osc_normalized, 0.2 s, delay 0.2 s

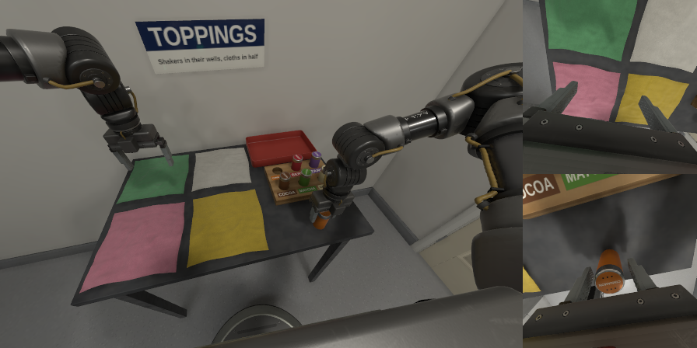R 399 -260 55, 0 1 -100, 7 -100 -1, 62. L 574 267 205, 0 0 -100, 0 -100 0, 110. Base. Head -9 46. Camera 130 -12 568, 69 -10 -72, -15 -99 0

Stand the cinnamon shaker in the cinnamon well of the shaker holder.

[0.001, -0.001, -0.002, 0.005, -0.001, 0.000, 0.59, 0.000, 0.000, 0.000, 0.000, 0.000, 0.000, -1.00, 0.000, 0.000, 0.000, 0.000, 0.000]
